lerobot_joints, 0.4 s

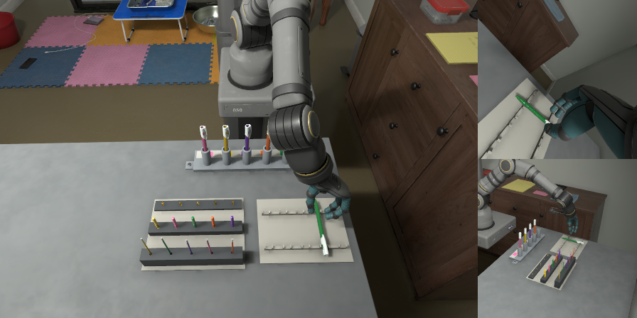R joints -18 36 -18 82 46 55 -105, 560 123 80, 16 -16 -97, 15 98 -13, 20, tips 12 22 104, 19 55 105, 5 56 105. Torso joints 527. Base. Camera 839 -30 602, -62 -1 -79, 0 100 -2
{"j1.pos": -18.3, "j2.pos": 36.2, "j3.pos": -17.7, "j4.pos": 82.2, "j5.pos": 46.4, "j6.pos": 55.2, "j7.pos": -105.2, "grip.pos": 25, "thumb_x.pos": 12.3, "thumb_y.pos": 22.5, "thumb_z.pos": 104.2, "index_x.pos": 19.4, "index_y.pos": 55.4, "index_z.pos": 105.5, "middle_x.pos": 5.1, "middle_y.pos": 55.6, "middle_z.pos": 105.4, "t1.pos": 526.7, "forward.pos": 0.0, "left.pos": 0.0, "turn_left.pos": 0.0}

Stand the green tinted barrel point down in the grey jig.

{"j1.pos": -9.3, "j2.pos": 58.0, "j3.pos": -12.7, "j4.pos": 51.9, "j5.pos": 49.3, "j6.pos": 75.4, "j7.pos": -103.0, "grip.pos": 26, "thumb_x.pos": 12.5, "thumb_y.pos": 22.4, "thumb_z.pos": 104.2, "index_x.pos": 19.4, "index_y.pos": 55.6, "index_z.pos": 105.5, "middle_x.pos": 5.1, "middle_y.pos": 55.6, "middle_z.pos": 105.4, "t1.pos": 526.8, "forward.pos": 0.0, "left.pos": 0.0, "turn_left.pos": 0.0}
